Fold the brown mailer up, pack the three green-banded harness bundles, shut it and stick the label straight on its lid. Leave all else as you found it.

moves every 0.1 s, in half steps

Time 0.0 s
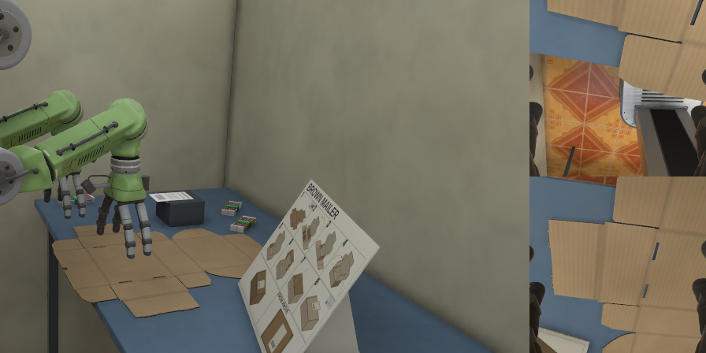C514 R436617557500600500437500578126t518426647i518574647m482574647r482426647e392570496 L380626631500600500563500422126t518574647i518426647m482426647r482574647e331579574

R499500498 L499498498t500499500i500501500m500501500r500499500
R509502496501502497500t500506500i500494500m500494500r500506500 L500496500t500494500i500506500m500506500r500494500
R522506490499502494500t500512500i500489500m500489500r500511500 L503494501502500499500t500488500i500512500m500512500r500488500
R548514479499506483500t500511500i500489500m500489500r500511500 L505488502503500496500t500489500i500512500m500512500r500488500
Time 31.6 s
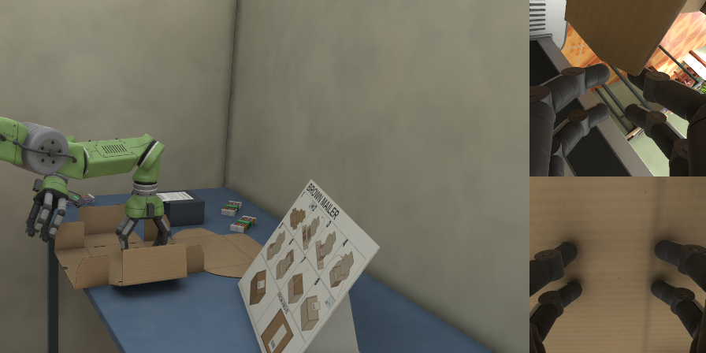C514 R435646617500600500586500550060t518461647i518537646m482537646r482460646e391571555 L376635603505563423564439454013t518515647i518486646m482486647r482514646e318574601

Ri500502501m500502501r500502501
Ri500502501m500502501r500502501
R494528496m500503501
Rt500501500i500503501r500503501
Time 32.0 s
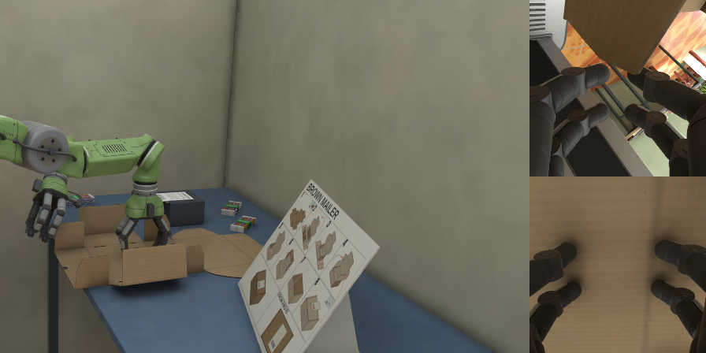C514 R435646617500600500586500551060t518461646i518537646m482536646r482460646e391571555 L376635603505564423564439454013t518515647i518486646m482486647r482514646e318574601

Rm500504501
Rr500504501 L504500503
Ri500504501m500505501 L504502505
Ri500504502r500504502
Ri500505502r500505502
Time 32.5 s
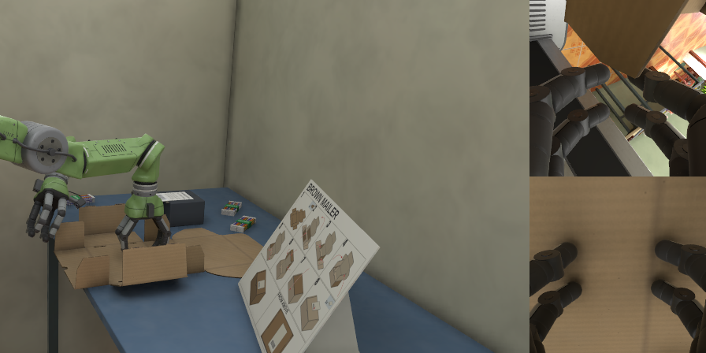C514 R435646617501600500586500551059t518462646i518537646m482537646r482460646e391571555 L376635603505564423564439454013t518515647i518486646m482486647r482514646e319574602

Rm500505501
Rm500505501
Rm500505501r500505502 L509500505
Ri500506502r500505502 L521498512500498500500e516492515
Rr500506502e495516494 L530492517e522482518
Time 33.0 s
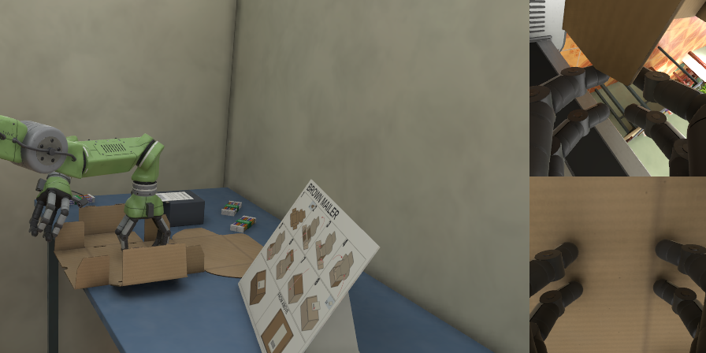C514 R435646617501600500586500551059t518462646i518537647m482539647r482461647e391571555 L378635604506563423564438454013t518515647i518486646m482486647r482514646e320574603

Ri500506501 L528482518501498497500
L528474518502500495500
Rr500506501 L531464519504500494500
Rm500502500 L540460523506500493500
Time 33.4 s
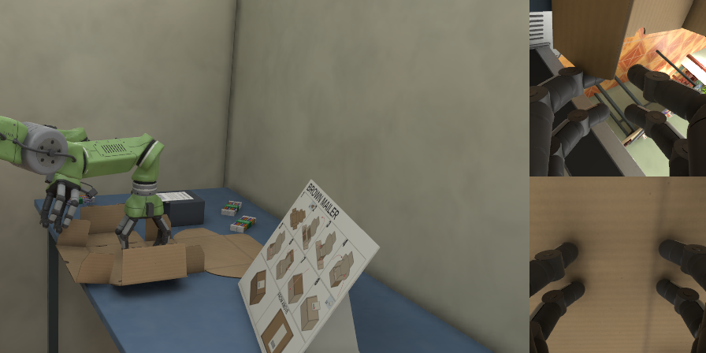C514 R435646617501600500586500550063t518462646i518541647m482542647r482463647e391572555 L384629608508565424562437453016t518515647i518483647m482486647r482514646e323570606

L548462526505500491500
Rm500499500r500503501 L554468530506500488500i500503499
Ri500499501m500497500r500501501 L557478532506500490500i500504499
Ri500498501m500496500 L560490533506500490500i500503499
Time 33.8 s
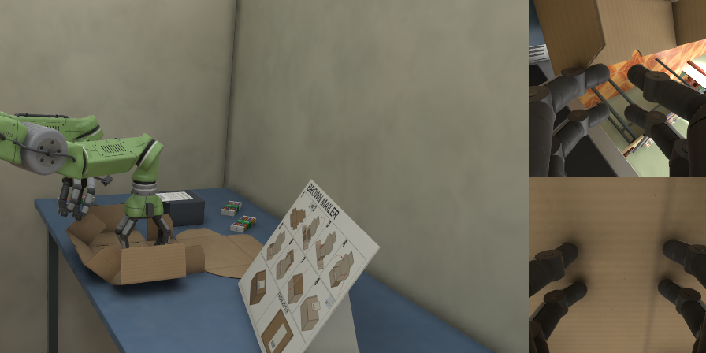C514 R435646617501600500586499550065t518462646i518543647m482543647r482465646e391572555 L394623614512567427559436451012t518515647i518487646m482486647r482514646e328567610

Ri500497500m500495500r500500501e497508495 L560500533505500491500e538510529
Ri500496500 L557508531505500491500
Ri500496500m500495500r500499502 L548516526505500491500
R497516488t500493500i500502500m500501500r500493502 L538518520i500496501
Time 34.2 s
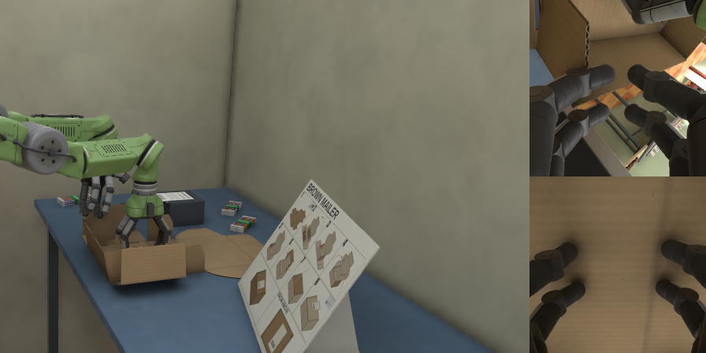C514 R435646618501600500586499550064t518462646i518542647m482541647r482463646e391572555 L403624619516568429555434449009t518515647i518490645m482486647r482514646e336569615

R499490483t500486500i500509501m500509500r500485502 L523520511503500496500i500495502
R502452477499500503500t500488500i500511500m500511500r500482501 L512516506i500493502
R508404474500500504500t500494500i500508500r500485500 Li500492503
R503390463498500505500i500502499m500503500r500497499 Li500489504
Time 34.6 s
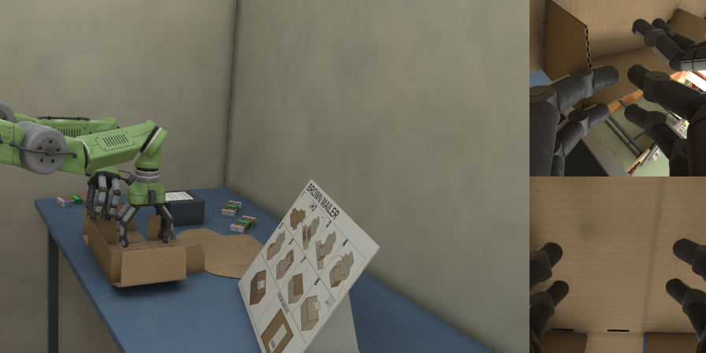C514 R436637615499600499586501551086t518449647i518551647m482550647r482448648e391571552 L407627622517569429554434448006t518515647i518493644m482486647r482514646e338570617

R488412446r500502499 L495506494i500487504
R466448428495502504500e472512449 Li500486504
R445480409496502506500i500499500 Li500485505
R439508409496500506500 Li500484505
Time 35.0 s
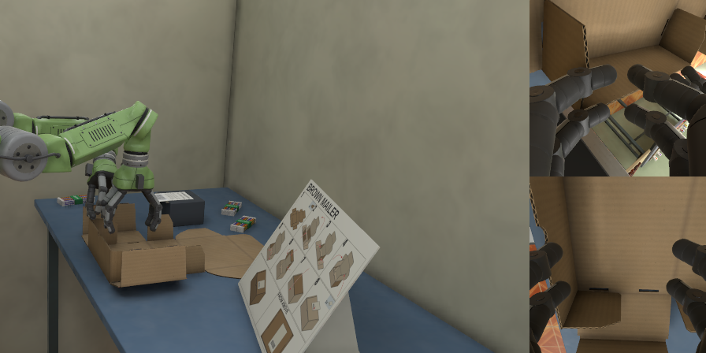C514 R430625601496600498586504550085t518449647i518551647m482550647r482450647e385572542 L407626622517569430554434448008t518515647i518491645m482486647r482514646e338569617

R448534427495500504500 Li500483505
R469560457495500504500 L495508494498500501500i500483504
R491592486496500506500 L496510495i500482504
R507602506496500506500 Li500482504
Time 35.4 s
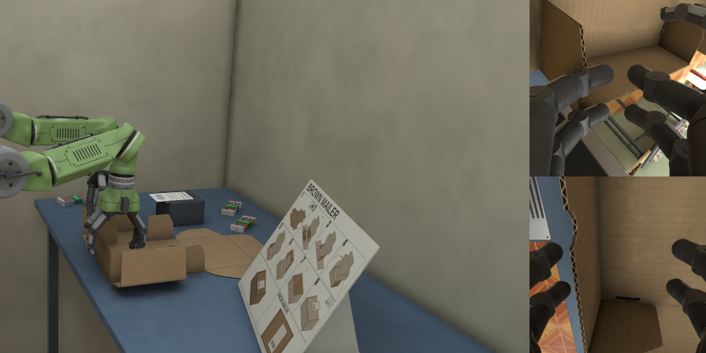C514 R423639592492600496586509551085t518449647i518550647m482550647r482450647e379579534 L407626622518569430553433448010t518515647i518489646m482486647r482514646e338570617

R511586510497500504500 Li500482504
R510554506 L496502497i500481504
R501530497m500502500 L504482505500500500500
R496528495i500506501m500506501 L526472518502500490500i500483504
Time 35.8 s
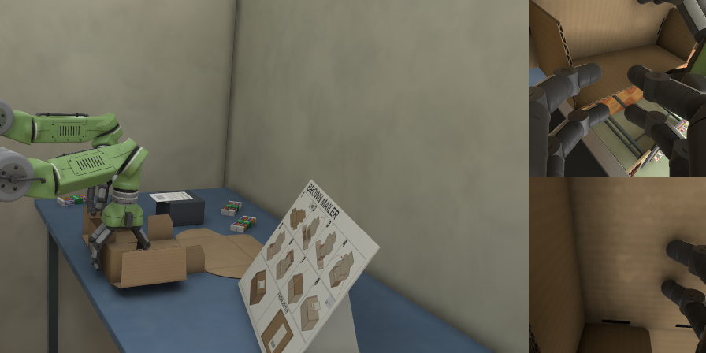C514 R425646593494600497586507550081t518449647i518546646m482546646r482448647e381581536 L408623622518570430553433447023t518515647i518475649m482486647r482514646e339568617

R497526495496500506500i500506501m500507501r500502500 L565474538509498472500
Ri500507501m500507501 L598482553515498457500i500507499
Ri500508501m500508501r500503500 L615492560522498452500i500513497
Rt500501500i500509501m500509501 L620496562527498450500i500514497
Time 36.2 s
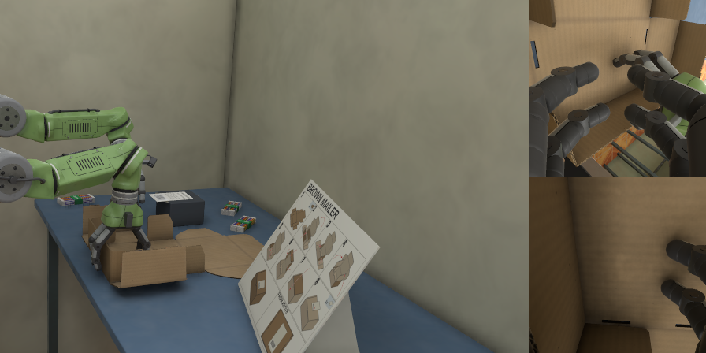C514 R425646594495600497586506550080t518449647i518546646m482545646r482449646e381581536 L424620632535569437536428441022t518515647i518477649m482486647r482514646e344569622

Ri500510501m500510501 L620498561530498451500
Ri500511501m500512501 L614500559532496451500i500504499
Ri500512501r500503501 L605508554533496453500
Ri500513501m500513501 L585530544535494457500
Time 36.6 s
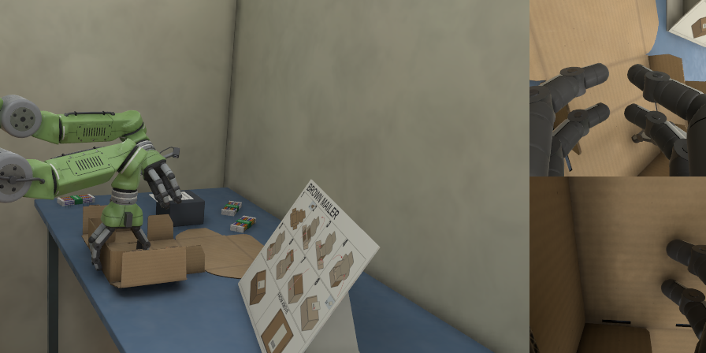C514 R425646593495600497586506550080t518450647i518546646m482546646r482449646e381581536 L450620646561565453511435424014t518515647i518485647m482486647r482514646e352570627

Ri500514500m500514500 L558558530533494462500
Rm500515500 L532576516525494473500
R498528496i500515500m500516500 L514572507
Ri500516500 L505554502505498496500
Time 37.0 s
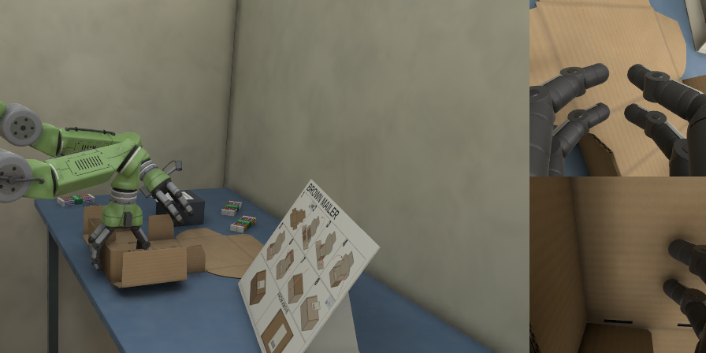C514 R425645594495600497586506550083t518450647i518549647m482549647r482450647e381581536 L456633649571560464503445416014t518515647i518485647m482486647r482514646e353575626

Rm500516499 L502530499
Ri500513499 L503512501
hold
Rm500511499
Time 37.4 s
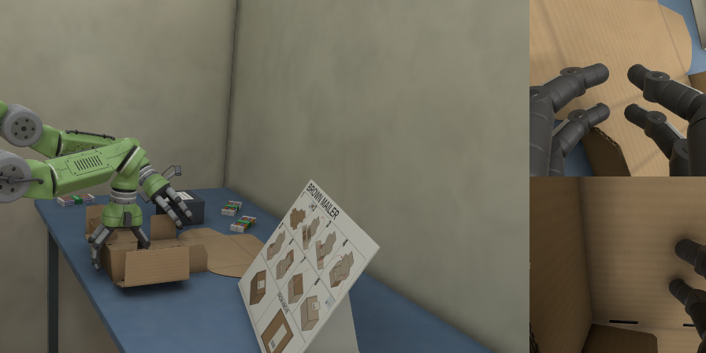C514 R425646594495600497586505550087t518450647i518553647m482553647r482450647e380582536 L456635649572560464503446416014t518515647i518485647m482486647r482514646e353575627

Ri500509499m500510499
Rm500509499 L502502499
Ri500508500r500501501 L497502495500502500500
Rm500508500 L492500488501504497500
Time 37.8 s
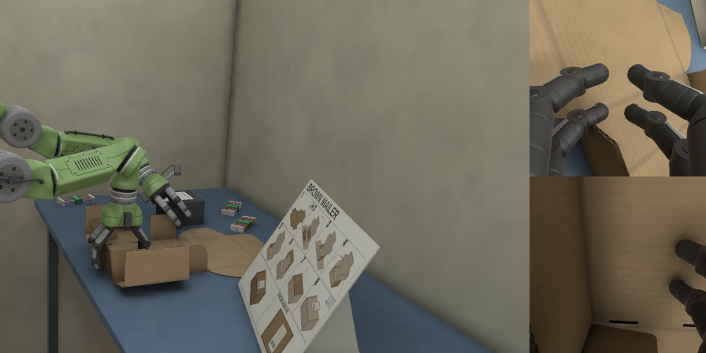C514 R425646594495600497586505550086t518450647i518553646m482553646r482450647e380582536 L455635649572560464503446416014t518515647i518485647m482485647r482514646e353576626

Ri500507500 L487496486502504495500
Rt500502500i500499501m500499501r500505500 L482492484503504492500
Rt500506500i500491501m500491501r500511500 L472486482507504486500m500503499
Ri500491501m500490501 L464480480510506480500m500505499
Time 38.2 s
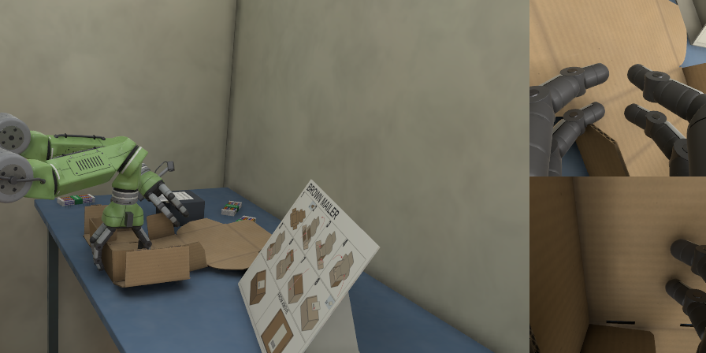C514 R426646594495600497586506550077t518454647i518547646m482548646r482453647e381581536 L452631646576555464495450413014t518515647i518485647m482481648r482514646e347580622

Rr500508500 L455474475512508474500m500506498
Ri500496501m500495501 L451470470512510470500m500507498
Rt500501500i500498501m500497501r500503500 L443478469514510469500m500509497
Rt500499500i500500501m500499501r500501500 L440486467515510466500
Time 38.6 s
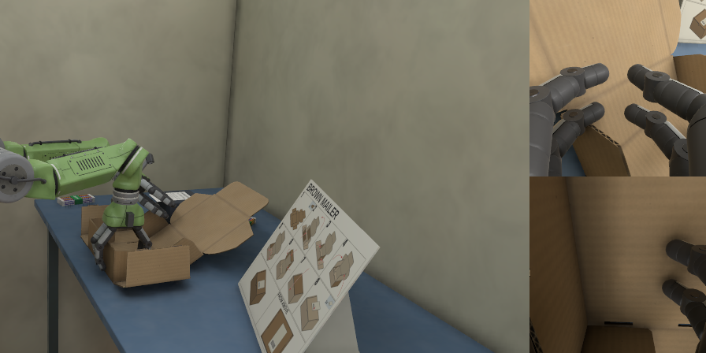C514 R426646594495600497586505551075t518455647i518546646m482547646r482455647e381581536 L444625641583544465482461410014t518515647i518485647m482481648r482514646e334589614

Rt500498500i500501501m500500501r500499500 L439496465516512464500m500510497
Rt500497500i500502501m500501501r500499500 L438506463515512462500m500509497
Ri500503501m500502501r500498500 L442514461514512465500m500508497
Rt500498500 L447522463512510470500
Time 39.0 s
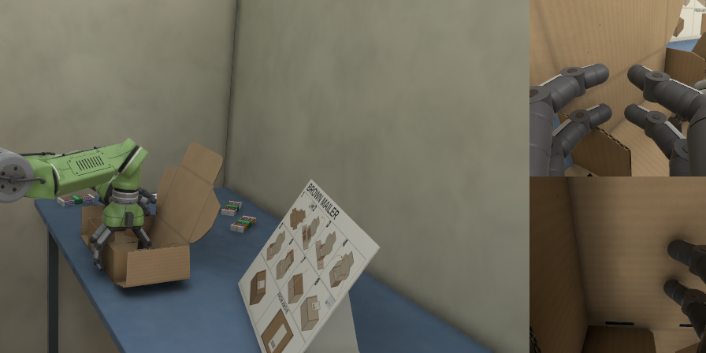C514 R425646594495600497586506551079t518452647i518547646m482548646r482452646e381581536 L431623633589524462465482408014t518515647i518485647m482488645r482514646e322595606

L458524467509508476500
Ri500502501m500501501r500499501 L467526473507506481500
Rt500499500i500502501m500501501 L480524481506506484500m500501500
L489520485506506484500m500499501
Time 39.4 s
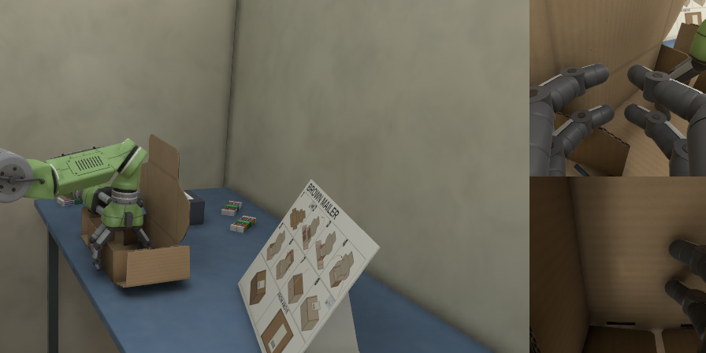C514 R425646594495600498586505551081t518450647i518548646m482549646r482449647e381581536 L425626629590514459460494409014t518515647i518485647m482489645r482514646e317598601

R493520490t500498500i500503501m500502501r500499500 L495520489505506487500m500499501
R493508490t500496500i500506501m500505501r500497500 L500522491504506489500m500499501
R490476489t500495500i500506501m500505501r500496500 L507522497501504493500
R492438488t500496500i500504500m500503500r500496500 L513520498
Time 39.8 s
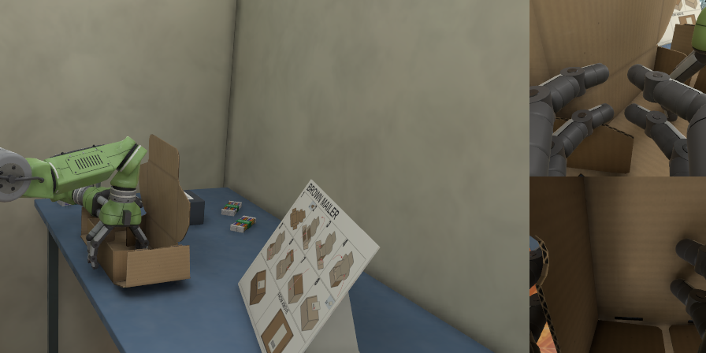C514 R423643593493600496586508551092t518446647i518554647m482554647r482446647e380581535 L426626629590508457457502410014t518515647i518485647m482491645r482514646e318598603

R497396488m500502500e502464499 L510520498m500497501
R504380480499506503500t500506500i500499500m500499500r500501500 Lm500494502e504504505
R531390459502536504500t500512500i500493500m500492500r500508500 Lm500493502
R560416436504568505500t500513500i500488500m500488500r500511500 Lm500492502r500501501
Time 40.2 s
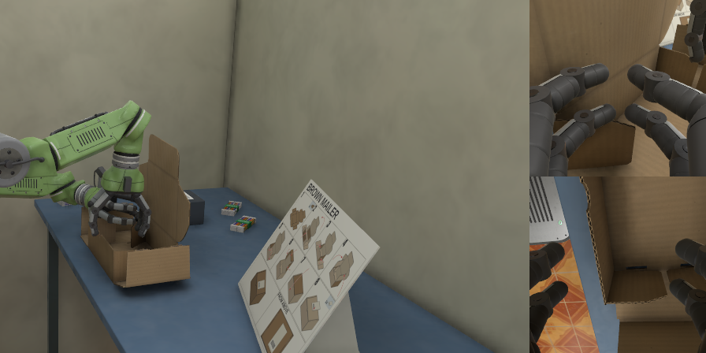C514 R427621587491600498593509536082t518453647i518551647m482551647r482449647e381573533 L427626629590508457457501410014t518515647i518485647m482491645r482514646e319599603

R588440419507590506500t500508500i500489500m500488500r500511500 Lm500490503
R600460413505598506500i500488500m500488500r500511500
R610476410505600511500t500502500i500489500m500490500r500511500 Lm500489503
R613488416506598513500t500503500i500495500m500495500r500505500 Lm500489503
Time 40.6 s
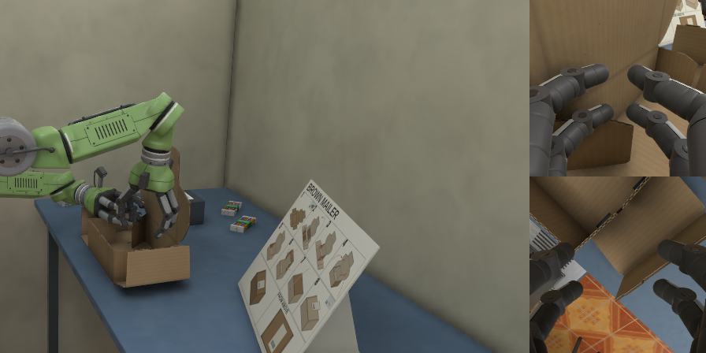C514 R444613572488599509597514478064t518459647i518539647m482539647r482461647e388565526 L427626628590508457457501410014t518515647i518485647m482489646r482516647e319599603

R612498418505598515500t500504500i500496500m500496500r500505500e563478470 Lm500488502r500499499
R605506423503596516500t500505500e565482469 Lm500488502
R586524439502580514500t500501500e554492474 Lm500488502r500499499
R560544458503562512500t500506499i500491498m500491498r500509498e537508480 Lm500487503e504500503
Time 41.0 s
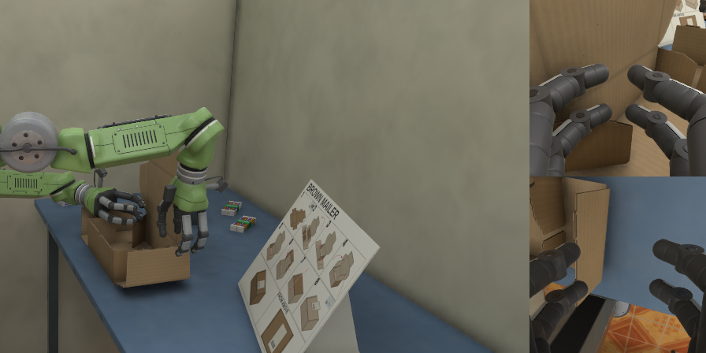C514 R467616555486596522557526422056t518463647i518535647m482535647r482466647e402560520 L427626628590508457457501410014t518515647i518485647m482488646r482515646e319599603

R532566483501536506500t500502500i500497500m500498500r500503500
R512574501i500501500m500501500r500499500 Lm500487503
R500554509
R499524507r500497500
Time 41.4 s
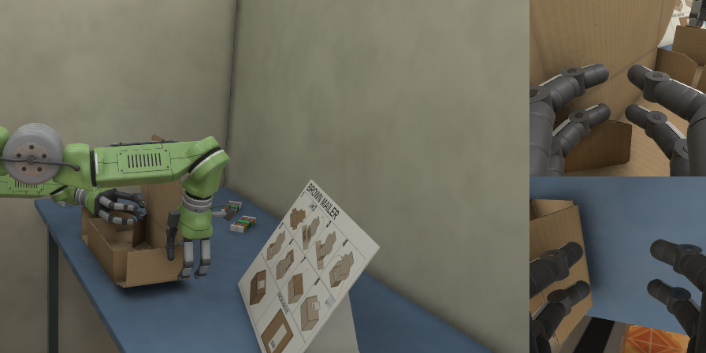C514 R470627554486596524547528416052t518465647i518534647m482534646r482467647e404565519 L427626628590508457457502410014t518515647i518485647m482487646r482515646e319599603

Lm500487503
hold
R500502504500500500500
Lm500487503
R495508513510500506500 Lr500500501
